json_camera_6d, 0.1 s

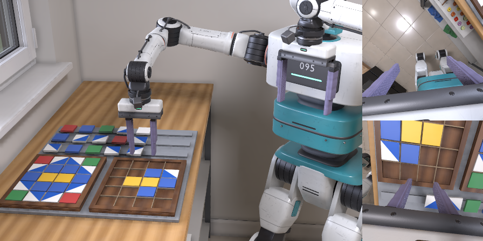R -120 93 1551, 2 91 40, -99 -4 14, 57. L 325 -46 1311, 2 91 41, -73 -27 63, 128. Base. Camera 787, -2 -91 -41
{"right": {"position": [-0.120, 0.093, 1.551], "rotation": [-0.144, 0.403, -0.904, -0.989, -0.042, 0.139], "gripper": 0.057}, "left": {"position": [0.325, -0.046, 1.311], "rotation": [-0.684, 0.313, -0.658, -0.729, -0.270, 0.629], "gripper": 0.128}, "base": [0.000, 0.000, 0.000]}

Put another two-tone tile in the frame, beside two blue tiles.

{"right": {"position": [-0.137, 0.080, 1.589], "rotation": [-0.153, 0.412, -0.898, -0.988, -0.044, 0.148], "gripper": 0.057}, "left": {"position": [0.325, -0.046, 1.310], "rotation": [-0.684, 0.313, -0.659, -0.729, -0.269, 0.629], "gripper": 0.128}, "base": [0.000, 0.000, 0.000]}
